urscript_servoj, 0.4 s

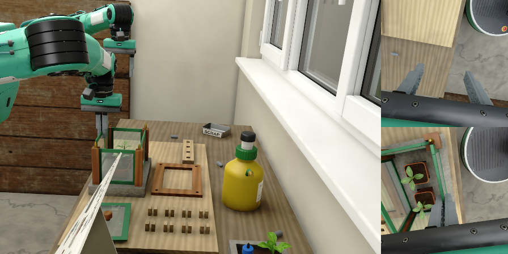R joints 108 19 -105 115 -79 75 3, 447 -4 161, 0 0 -100, -100 1 0, 3. L joints 111 67 -90 123 107 -101 -33, 451 317 282, 0 0 -100, -100 1 0, 70. Torso joints 574. Base. Camera 668 -1088 567, 4 95 -32, 100 -2 6
servoj([1.8768, 0.3361, -1.8386, 2.0130, -1.3793, 1.3049, 0.0518]) # right
rq_move(248) # right
servoj([1.9303, 1.1639, -1.5774, 2.1391, 1.8626, -1.7649, -0.5753]) # left
rq_move(92) # left
set_torso([0.574])
set_base([0.000, 0.000, 0.0000])

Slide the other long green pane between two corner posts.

servoj([1.8430, 0.3285, -1.8649, 2.0140, -1.4251, 1.2805, 0.0617]) # right
rq_move(255) # right
set_base([0.000, 0.000, -0.0004])
